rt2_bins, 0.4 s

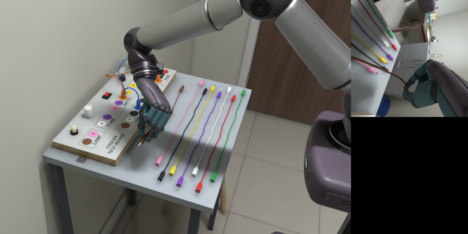R 545 139 934, 15 60 -79, -97 26 1, 0, tips 15 36 124, 16 58 125, 6 44 66, -10 42 58, -22 41 53. Base. Camera 288 787 1534, 22 -76 -61, -94 -32 7

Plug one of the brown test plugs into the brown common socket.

0 130 111 140 58 141 196 255 129 132 127 129 123 126 128 128 126 128 129 126 128 128 128 128 128 128
